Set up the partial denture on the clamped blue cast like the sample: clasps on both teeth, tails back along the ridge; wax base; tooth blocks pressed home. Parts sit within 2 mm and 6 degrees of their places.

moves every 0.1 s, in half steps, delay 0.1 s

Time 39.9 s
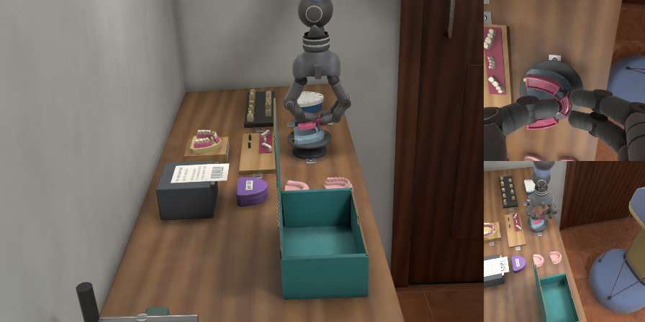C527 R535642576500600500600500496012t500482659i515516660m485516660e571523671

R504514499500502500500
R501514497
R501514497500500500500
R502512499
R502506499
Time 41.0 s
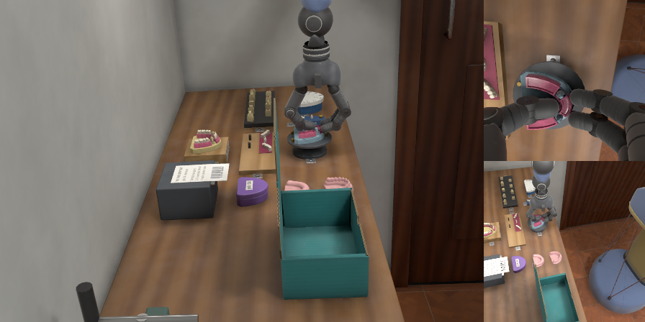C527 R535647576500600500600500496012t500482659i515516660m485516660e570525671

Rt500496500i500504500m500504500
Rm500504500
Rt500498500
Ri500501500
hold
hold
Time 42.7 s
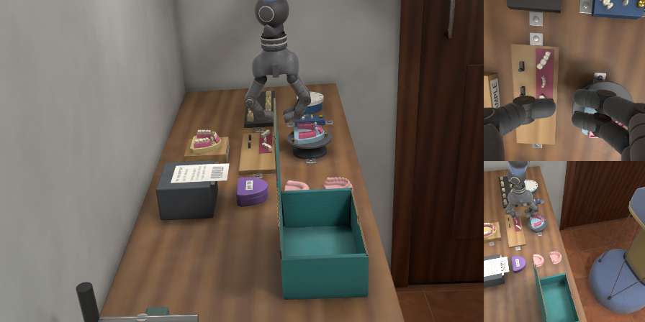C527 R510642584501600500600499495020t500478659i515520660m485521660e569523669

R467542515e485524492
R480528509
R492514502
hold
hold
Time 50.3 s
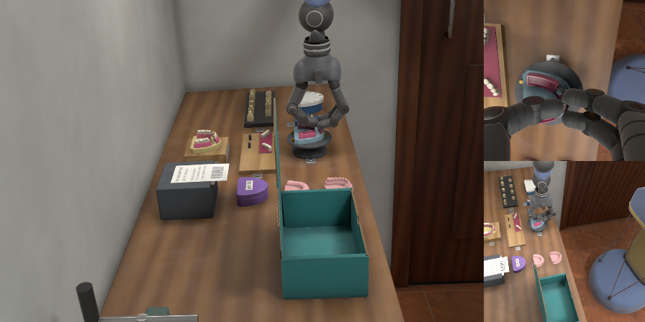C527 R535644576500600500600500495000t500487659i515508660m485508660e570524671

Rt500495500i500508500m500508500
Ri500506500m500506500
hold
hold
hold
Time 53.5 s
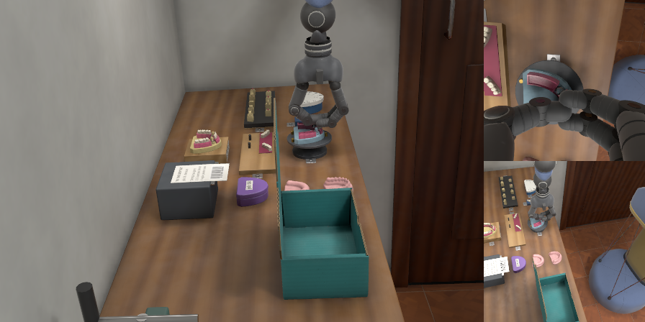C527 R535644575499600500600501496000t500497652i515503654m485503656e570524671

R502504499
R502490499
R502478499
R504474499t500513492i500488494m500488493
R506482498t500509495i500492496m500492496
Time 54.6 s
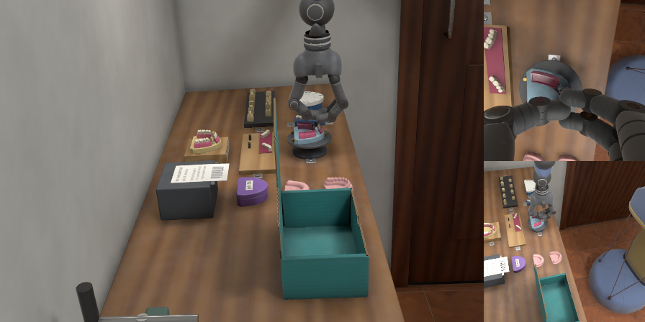C527 R535641576499600500600501496000t500495656i515504659m485504659e571523671

Rt500500499i500499499m500499499
Rt500499500i500500499m500500499
R495496504500506500500t500497500i500502500m500502500
R483494512500512500500t500491501i500508501m500508501
R466494524500520500500t500486503i500513502m500514502e509502510
R448494536500528500500t500487502i500513501m500513501e509504510
R437492546500536500500i500508501e510508511
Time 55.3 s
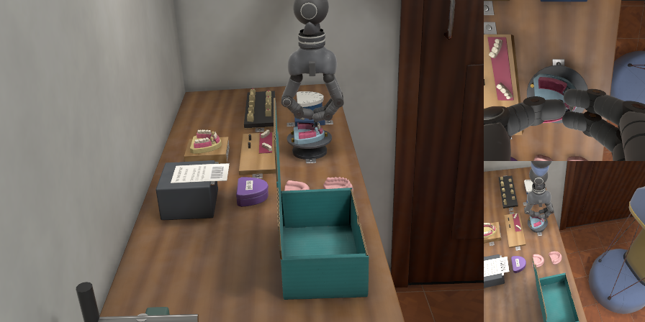C527 R529640579500600500599500485006t500485658i515513660m485514660e573523673

R428492551501540502500t500497500m500503500e507510510
R428504551501540502500e502514506
R433518547501540502500t500501500
R444534541501534502500i500499500
R456544533503526501500m500499500
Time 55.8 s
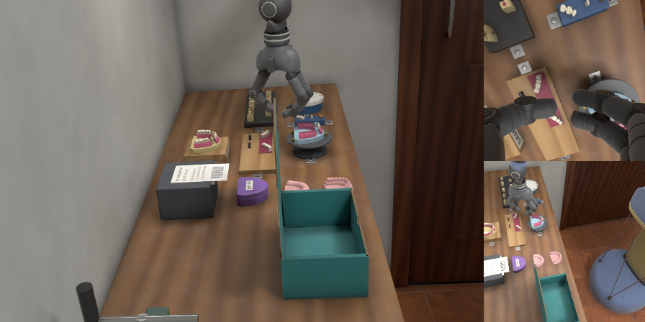C527 R510642592500600500587500451016t500480658i515519660m485519660e573527674

R469540522503518501500
R481528512501510502500
R491514505501506502500
hold
R504498499501500502500
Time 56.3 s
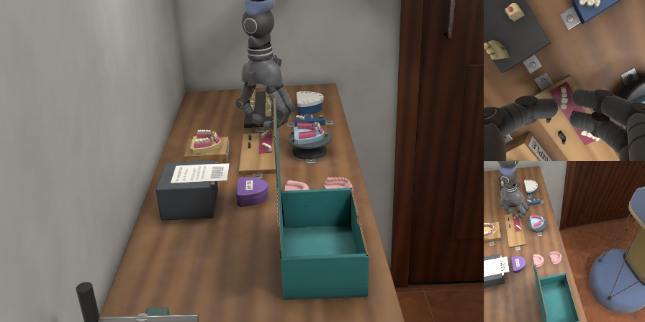C527 R503651597500600501580500440015t500481658i515518660m485518660e571530673

hold
hold
R501504497
R501516497500502500500
R503522497
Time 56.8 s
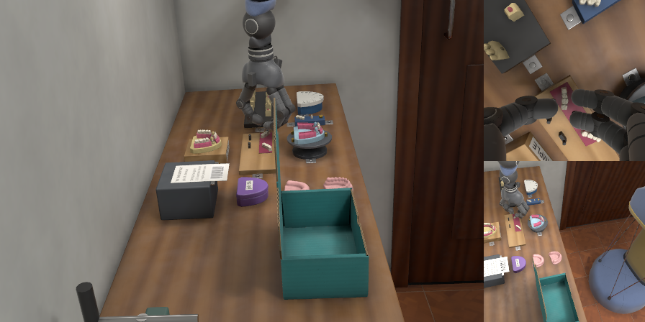C527 R503651597500600501580501440015t500481658i515518660m485518660e571531674

R503522497e495510497
R501514497499502503500
hold
hold
R503496497
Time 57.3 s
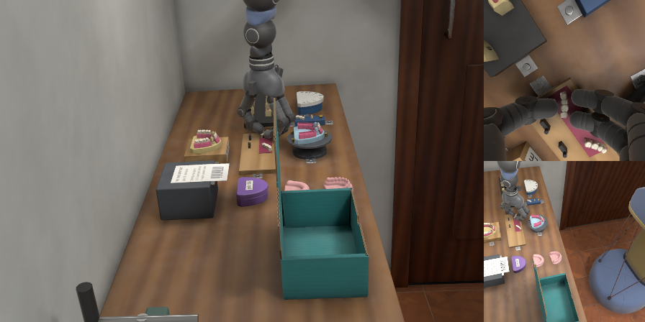C527 R503656597499600500579501439015t500481658i515518660m485518660e570533674

Rt500501500i500498500m500499500
Rt500504500i500495500m500495500
hold
Rt500504500i500495500m500495500
Rt500503500i500495500m500495500
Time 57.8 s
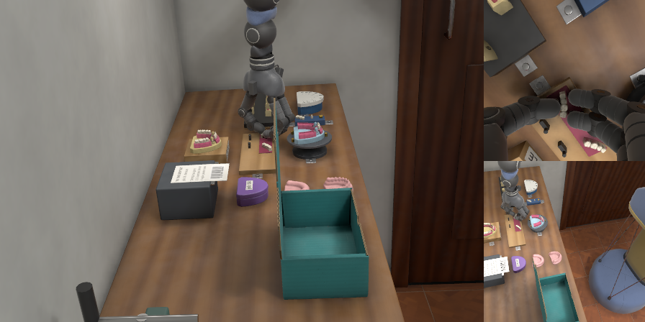C527 R503656597499600500579501439007t500484658i515514660m485514660e570533674

Rt500503500i500495500m500495500
Rt500503500i500495500m500495500
Rt500499500i500500499m500500499
Rt500501499i500499499m500500499
hold
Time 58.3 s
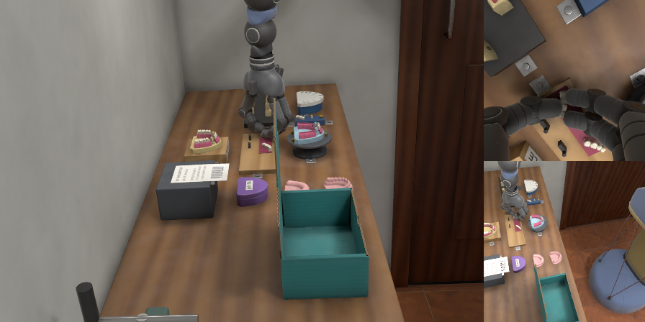C527 R503656597499600500579501439002t500485658i515510660m485510660e570533674

Rt500502499i500498500m500498500
hold
hold
R503484497
R504468494500502500500
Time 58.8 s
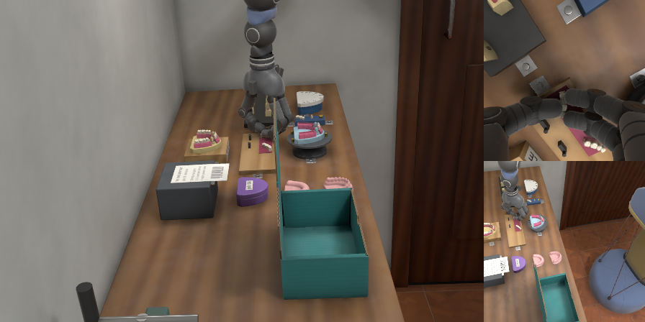C527 R503655597499600500579501439001t500486658i515509660m485510660e571532674

R512450486500510500500t500502499i500498499
R523440474502520499500
R536434457502530499500e499472492
R545436444499540498500e496472487
R554456434499550498500e491466480
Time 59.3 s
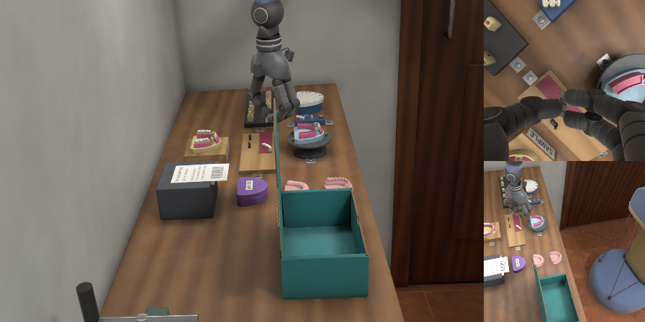C527 R509642590499600500567501426001t500486658i515509660m485510660e572528673

R561480428499556498500e484466471
R562496425499556498500e481478473
R558502431499550498500
R547510445499536498500
R532516462498522501500
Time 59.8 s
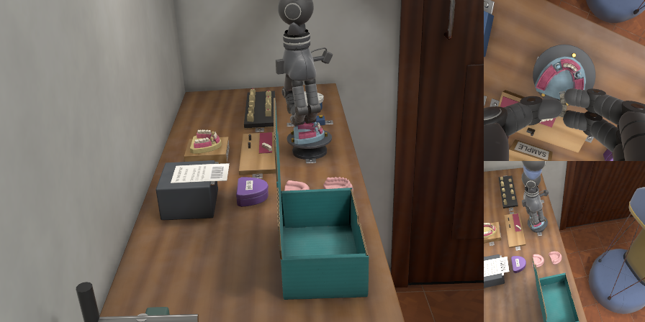C527 R525639572499600501525501403001t500486658i515509660m485510660e567520666

R517520480498512501500
R506518494
R502510499
hold
hold
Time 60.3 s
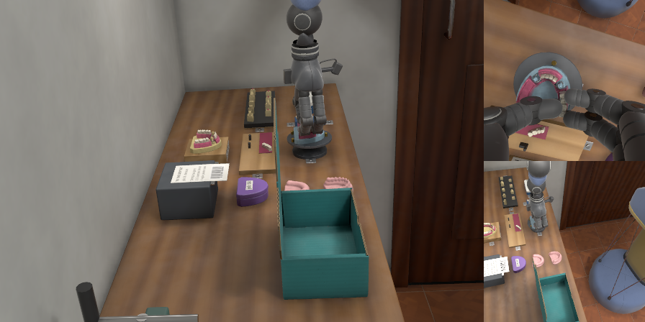C527 R527644569499600500517500402001t500486658i515509660m485510660e564523664

hold
R501498497500498500500
R501500497500496500500
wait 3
Rt500501500i500499500
Rt500499500i500499500m500499500
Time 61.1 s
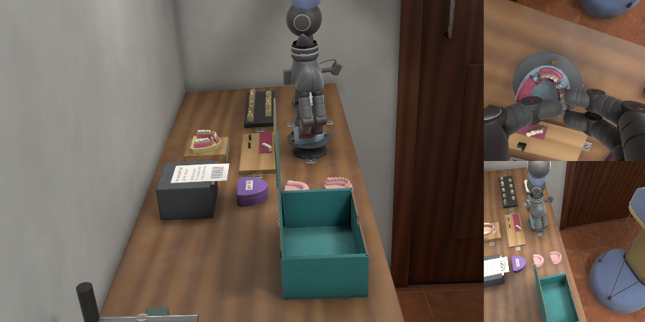C527 R527644569499600500519500402001t500486658i515509660m485510660e564523664

Rt500498500i500502500m500502500
Rt500497500i500503500m500503500
Rt500496500i500505500m500505500
Rt500497500i500507500m500506500
Rt500499500
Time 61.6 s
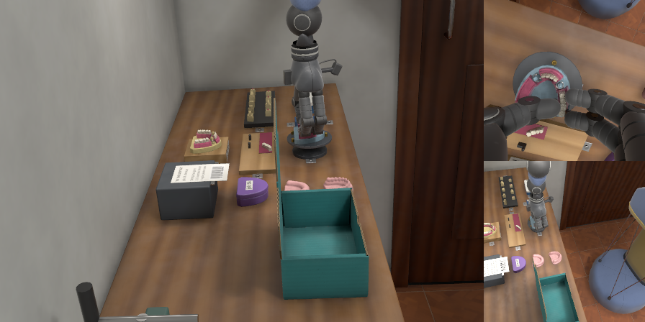C527 R527644569499600500519500402006t500483659i515511660m485512660e564523664

hold
hold
hold
R502494499
R502490499
R501486497
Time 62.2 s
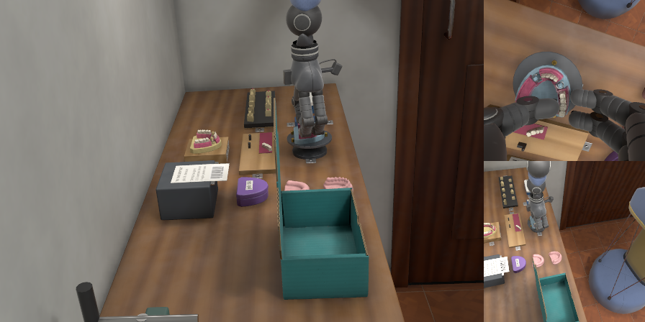C527 R527644569499600500519500402012t500482659i515517660m485517660e565523664

R503484497
R504486499
hold
hold
R501498497
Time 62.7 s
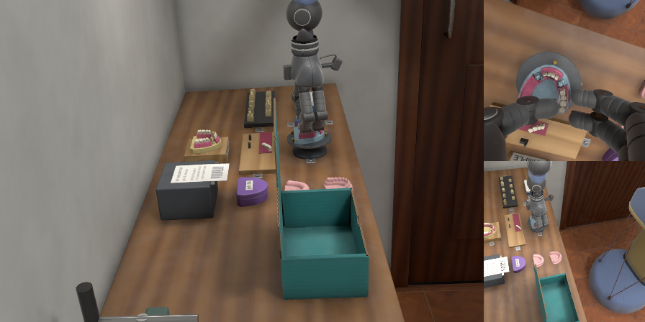C527 R527641569499600500519500402012t500482659i515517660m485517660e565522664

hold
Rt500506500i500495500m500494500
hold
Rt500506500i500495500
Rt500504500i500494500m500494500
Rt500503500i500494500
Rt500503500
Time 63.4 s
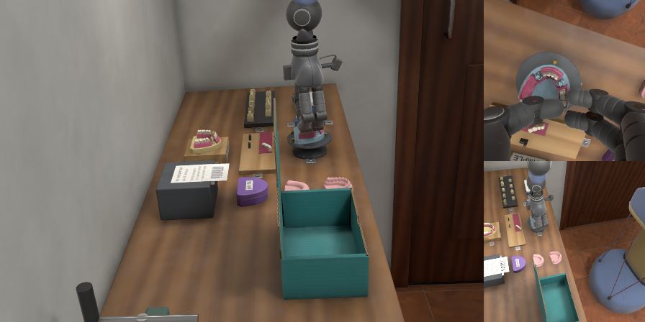C527 R527641569499600500519500402000t500489659i515510661m485510661e565522664

R502500499500504500500t500505497i500495497m500495497e502496499
R502508499500508500500t500513491i500489493m500488493e499500498
R502512499502510499500t500521484i500483488m500482488e496510501
R502514499502508499500t500519486
R502514499500504500500t500509495i500492496m500492496
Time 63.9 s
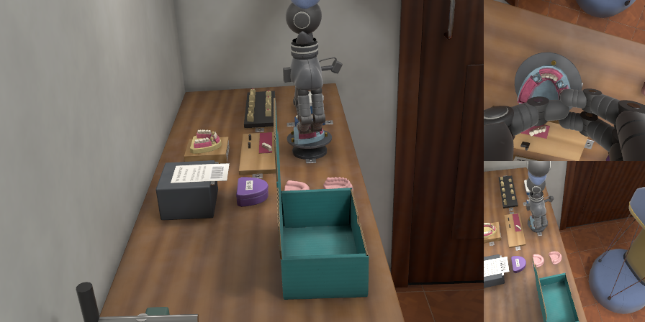C527 R527644569500600501514501401000t500496655i515503657m485503657e564522663

R502518499t500511494i500491496m500491496
R501524502t500517488i500485492m500485491
R501528502t500518487i500484491m500484491
R501530502
Rt500517489m500485492
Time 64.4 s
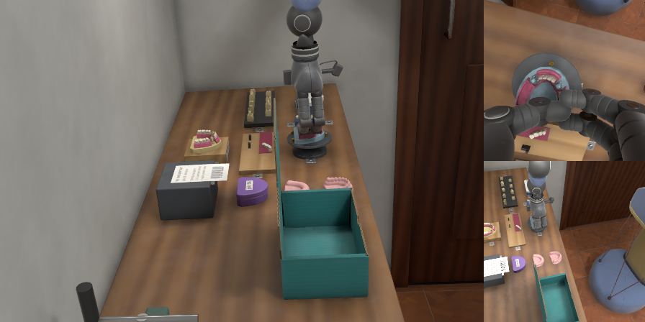C527 R527644568499600500513500401000t500497653i515502655m485502655e564524663

Ri500485493
hold
R501522504
R501514504
R501502502
R501490502
R503482501
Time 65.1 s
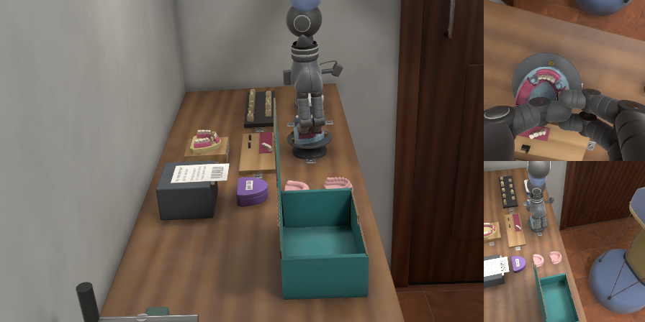C527 R527644569500600500513500401000t500497654i515503656m485503656e564523663

R504476499t500509495i500491496m500491496
R505478496t500506497i500495498m500495498
Rt500505497i500496498m500496498
Rt500502499i500499499m500499499
Ri500498499
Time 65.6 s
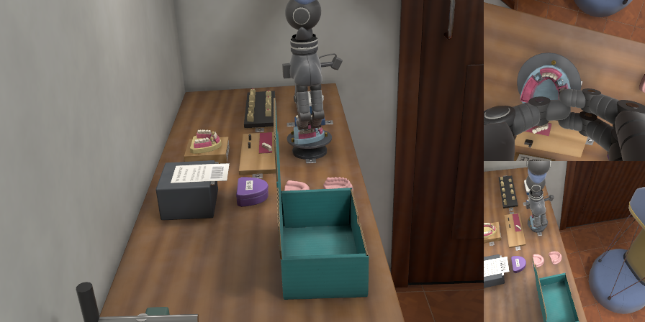C527 R527640569500600500513500401000t500495656i515504658m485504659e565522664

Rt500505498i500496498m500496498
Rt500506497i500495497m500495497
Rt500503498i500497498m500497498
Rt500499500i500501500m500501500
Rt500498500
hold
R496496501500506500500t500497500i500502500m500502500e503496503
R489496504500516500500t500492501i500508501m500508501
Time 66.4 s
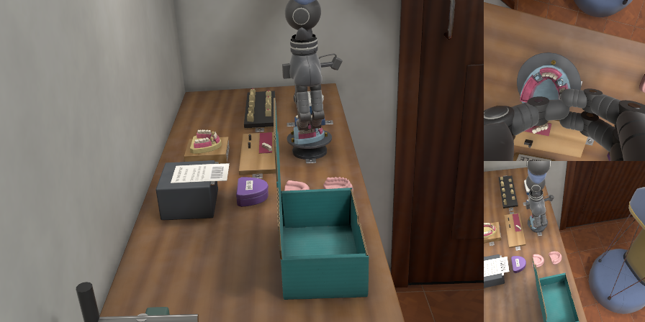C527 R527641569500600500512500401000t500494656i515505659m485505659e565521664

R477494507500532500500t500486502i500513501m500513501
R466494513500546500500i500512501m500512501
R457494516500556500500
R452496515500560500500e496508499
R452502515501562502500i500501500m500501500e494506496
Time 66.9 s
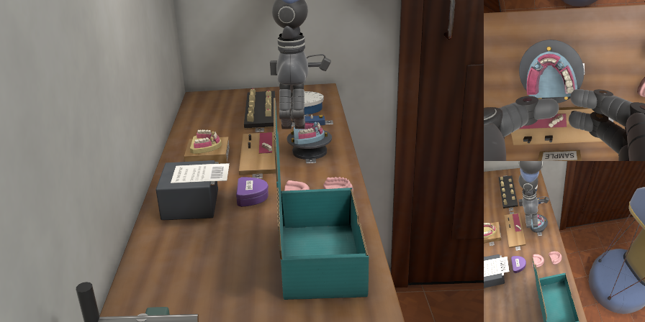C527 R518640572501600500473500404015t500480658i515518660m485518660e565523664

R453510517501560502500
R457526516501556502500t500501500i500499500m500499500
R459540515501552502500
R468542510501540502500
R481534506501526502500
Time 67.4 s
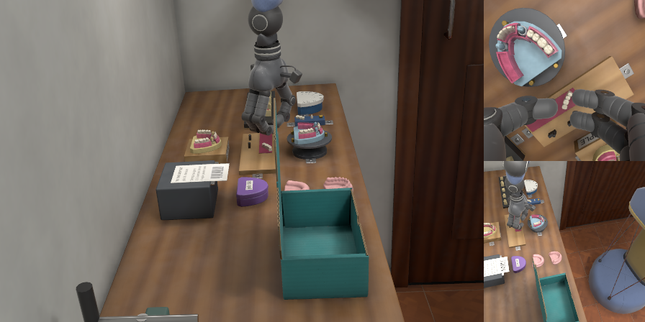C527 R506646576500600500431500427015t500481658i515518660m485518660e562527662

R492520502501514502500
hold
hold
R501508497500506500500
R501518497500514500500e495512497
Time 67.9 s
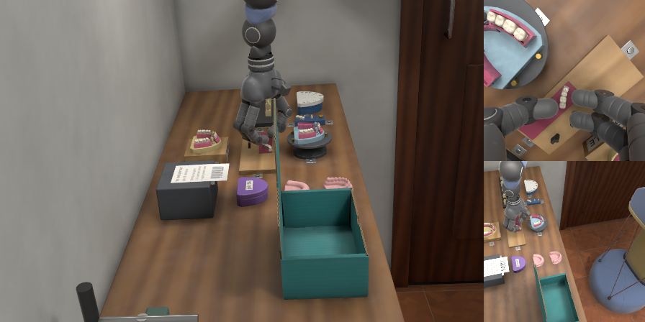C527 R503651577500600500422500437014t500481658i515518660m485518660e561531662

R502524499500516500500e495512497
R502520499500514500500
hold
R501500497
R503496497501500502500
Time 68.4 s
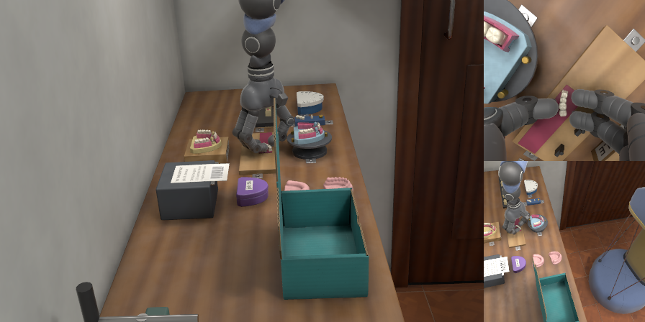C527 R503656577501600500416501446014t500481658i515518660m485518660e560533661

hold
hold
R502498499t500504500i500496500m500496500
Ri500495500m500495500
Rt500504500m500495500
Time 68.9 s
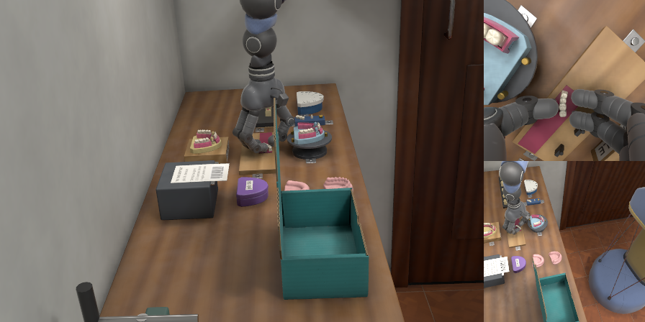C527 R503656577500600500416500446011t500483658i515516660m485516660e560533661

Rt500504500i500495500m500495500
Ri500495500m500495500
Rt500498500i500495500m500495500
Rt500500499i500500499m500499499
Ri500500499
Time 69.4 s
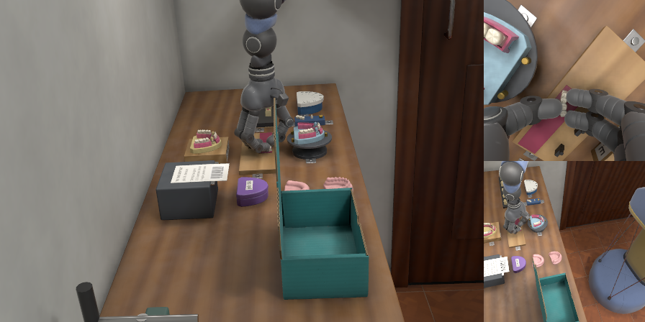C527 R503656577500600500416500446004t500484659i515510661m485510661e560533661

Rt500504499i500500499m500499499
hold
hold
hold
R504482499500498500500i500498499
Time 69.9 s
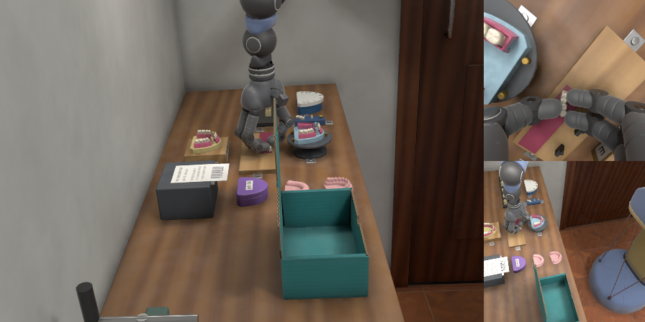C527 R503656577500600500416500446003t500486658i515512660m485511660e560533661

R506464500500496500500
R517440501500486500500
R532426502500474500500
R551428507500458500500e535462529
R564444509500444500500e537464530
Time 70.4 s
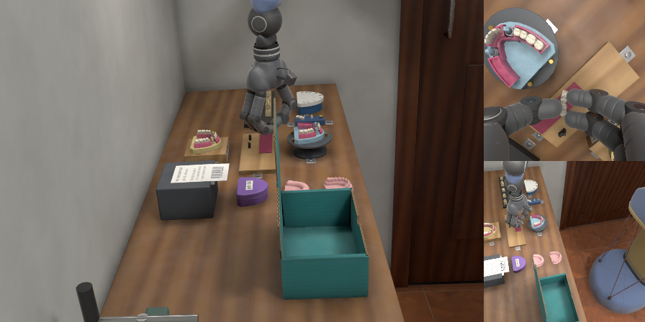C527 R509642578499600500428499431003t500486658i515512660m485511660e566526666

R571468511502438499500e535460524
R571490511501438497500e530472520
R564506509501448497500e524492522
R552518506499462498500e517510520
R530522503499480498500
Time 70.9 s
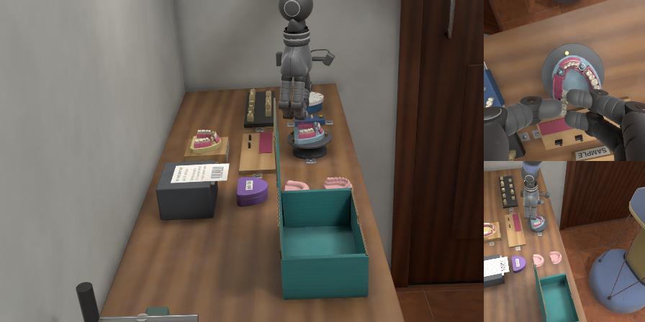C527 R526640582499600500470500405003t500486658i515512660m485511660e573520673

R511520501
R502510499
hold
R504498499
hold
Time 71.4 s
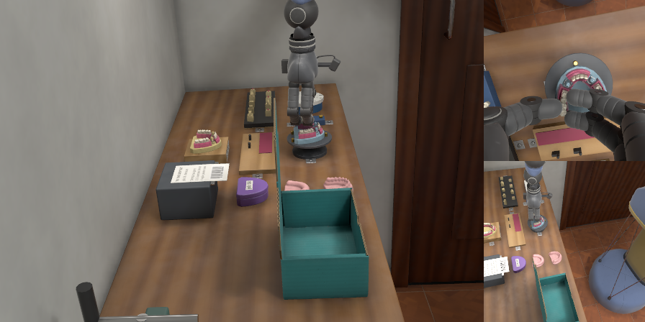C527 R527643582500600500473500404003t500486658i515512660m485511660e573522673

hold
hold
R501498497500502500500
R501498497500504500500
R502500499
R502502499501502502500
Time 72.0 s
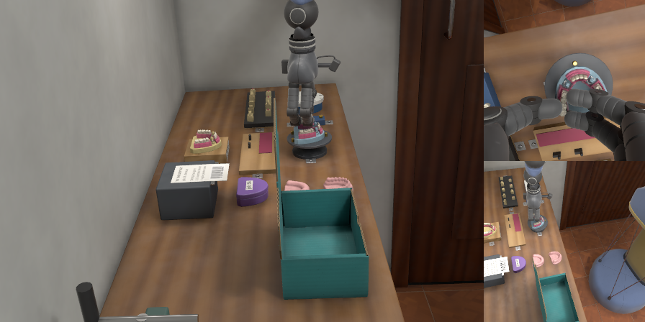C527 R527644582500600500471500404003t500486658i515512660m485511660e573522673

R502502499
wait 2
Rt500501499i500499500m500499499
Rt500501500i500499500m500499500
Rt500498500i500502500m500502500
Rt500497500i500503500m500503500
Rt500496500i500504500m500504500
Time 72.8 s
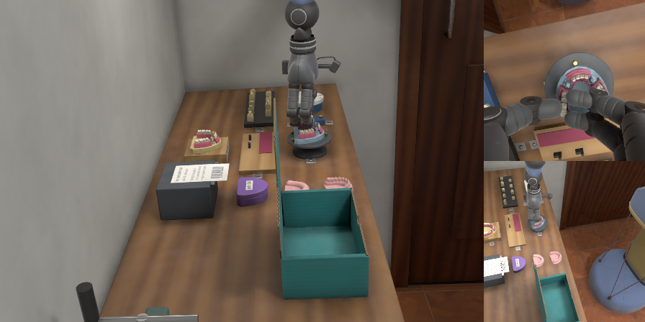C527 R527644582500600500470500405005t500485658i515512660m485512660e573523673

Ri500504500m500504500
Rm500503500
hold
R501492497
R501488497
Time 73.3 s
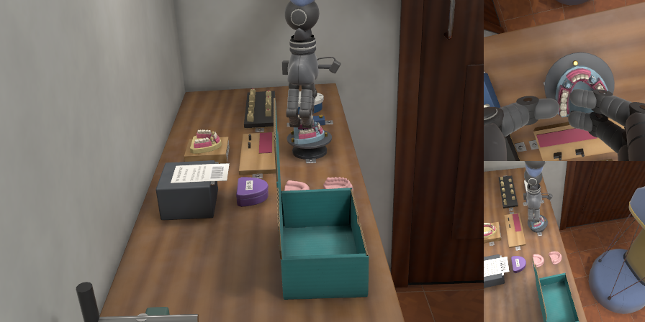C527 R527644582500600500470500405012t500482658i515516660m485516660e573523673

R502486499
R502484499
R502486499
hold
hold
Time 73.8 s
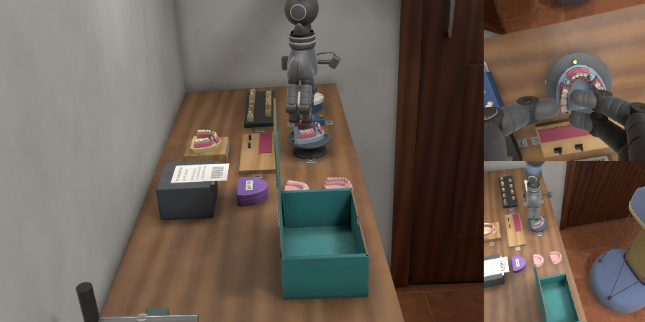C527 R527641582499600500470500405012t500482658i515516660m485516660e574522674

hold
Rt500506500i500495500m500495499
hold
Rm500495499
Rt500504500i500495500m500495500
Ri500495500
Rt500503500m500496500
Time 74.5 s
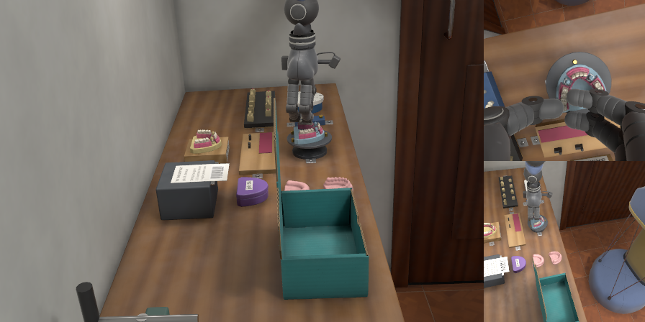C527 R527641582499600500470500405000t500489658i515510660m485510660e574522674

R503502497t500501499i500499499m500499499
R503510497500498500500t500509494i500493496m500492496
R503514497t500517488i500486491m500486491
R503514497t500521484i500482488m500482488
R503514497t500519486i500483490m500484490
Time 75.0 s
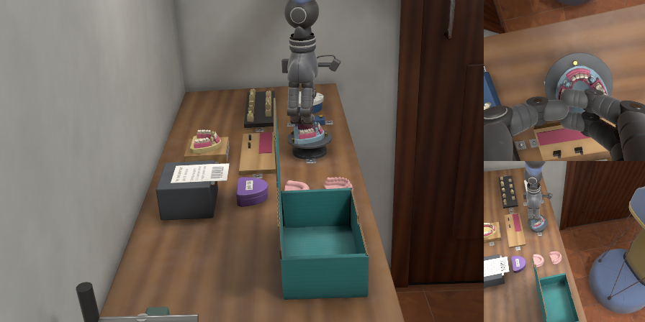C527 R527644582500600500471500404000t500495655i515505657m485505657e573523673

R504518499t500517488e497506499
R503522501i500485492
R503526503t500516490i500485493m500485493
R505528503
hold
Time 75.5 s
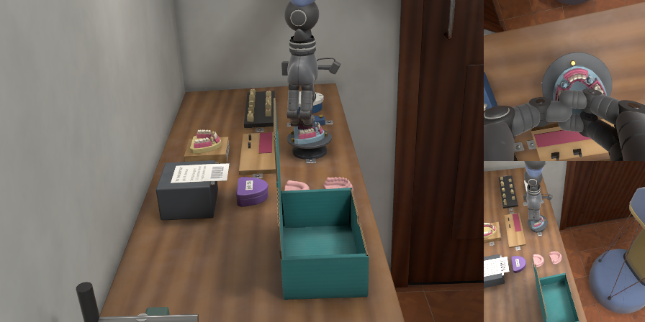C527 R527645581499600500471500404000t500497652i515503655m485503655e572523672

R506528504501498497500
hold
R505522503
R505514503
R506502504
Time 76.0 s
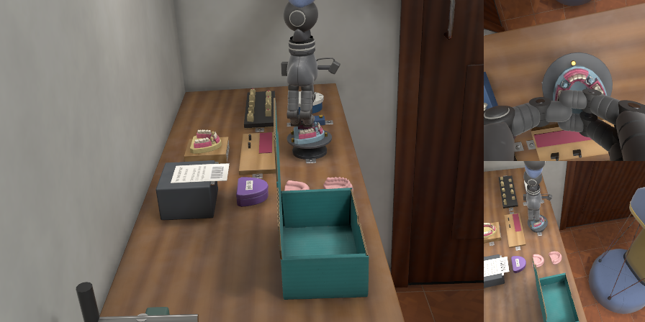C527 R527645581500600500472501404000t500497652i515503655m485503655e572523672

R505490503
R504482501t500516489i500485492m500485492
R506478498t500512492i500489494m500489494
R505480496t500508495i500492496m500492496
R503488497t500509495
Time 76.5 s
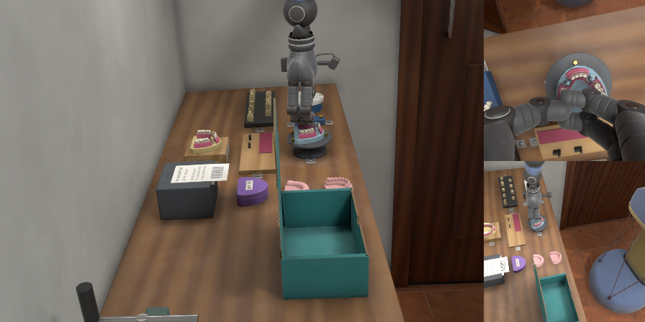C527 R527641582501600500472500404000t500496655i515503657m485503657e573521673

Rt500508496i500493497m500493497
Rt500506497i500495498m500495498
Rt500503499i500498499m500498499
Rt500499500i500501500m500501500
Rt500498500i500502500m500502500
Rt500501499i500499499m500499499
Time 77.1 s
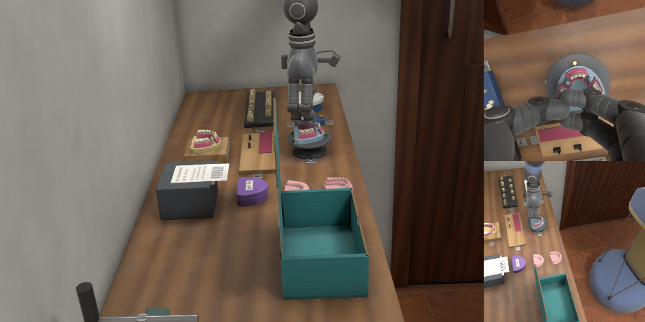C527 R527641582500600500472501404000t500494657i515505659m485505659e573521673

R501494497t500502498m500498498
R501480497t500494500i500506500m500506500
R499464496t500482503i500518501m500518501e507484502
R490450489500494500500t500475503i500524502m500524502e505472496
R479442481500486500500t500480503
R471440476500482500500
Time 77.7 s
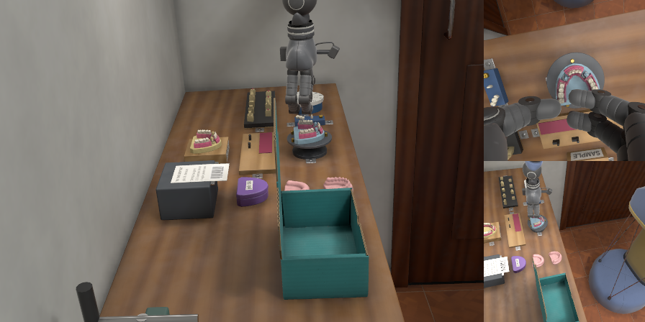C527 R526634581500600500474500404016t500480658i515519660m485519660e574517672

R469448476500482500500t500497500
R476460483500486500500t500500499i500501500m500501500
R487474487500492500500
R496486493t500501500i500499500m500499500
Rt500501500
